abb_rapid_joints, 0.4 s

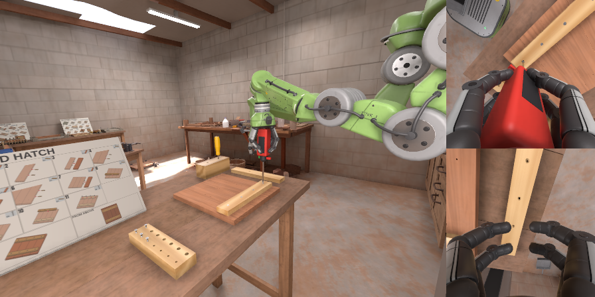R joints 5 15 74 15 133 131 -143, 599 -245 108, 0 0 -100, 0 -100 0, 24, tips 18 -20 130, 18 20 131, -18 20 131, -18 -20 131. L joints -31 18 78 19 119 151 0, 516 -69 180, -1 -2 -100, 85 52 -2, 18, tips 21 15 144, 18 -18 145, -18 -16 145, -18 17 145. Torso joints 685. Base. Camera 288 699 364, 46 -86 -21, -89 -46 -6
T_ROB_R: MoveAbsJ [5.2,15.1,73.9,15.3,132.5,130.9,-143.1], vmax, fine, tool0;
T_ROB_R: g_MoveTo 23.8;
T_ROB_R: Set_thumb [18.4,-19.9,130.4];
T_ROB_R: Set_index [18.4,19.9,130.7];
T_ROB_R: Set_middle [-18.4,20.1,131.0];
T_ROB_R: Set_ring [-18.4,-20.0,130.6];
T_ROB_L: MoveAbsJ [-30.9,17.6,77.8,18.6,118.6,151.2,-0.1], vmax, fine, tool0;
T_ROB_L: g_MoveTo 17.6;
T_ROB_L: Set_thumb [21.1,15.4,143.9];
T_ROB_L: Set_index [18.4,-18.2,145.2];
T_ROB_L: Set_middle [-18.4,-16.3,144.9];
T_ROB_L: Set_ring [-18.4,17.5,144.6];
Set_torso [684.7];
Set_base [0.0,0.0,0.0];

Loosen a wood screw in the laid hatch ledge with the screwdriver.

T_ROB_R: MoveAbsJ [5.2,15.0,73.9,15.3,132.5,130.9,-143.0], vmax, fine, tool0;
T_ROB_R: g_MoveTo 24.1;
T_ROB_R: Set_thumb [18.4,-19.8,130.9];
T_ROB_R: Set_index [18.4,20.5,130.8];
T_ROB_R: Set_middle [-18.4,20.2,130.9];
T_ROB_R: Set_ring [-18.4,-19.7,130.5];
T_ROB_L: MoveAbsJ [-30.6,19.6,78.9,15.9,117.5,152.8,-1.6], vmax, fine, tool0;
T_ROB_L: g_MoveTo 3.0;
T_ROB_L: Set_thumb [18.5,-13.9,128.3];
T_ROB_L: Set_index [18.4,26.1,116.1];
T_ROB_L: Set_middle [-18.4,26.5,116.8];
T_ROB_L: Set_ring [-19.4,-24.4,117.8];
Set_base [-0.1,-0.1,0.0];
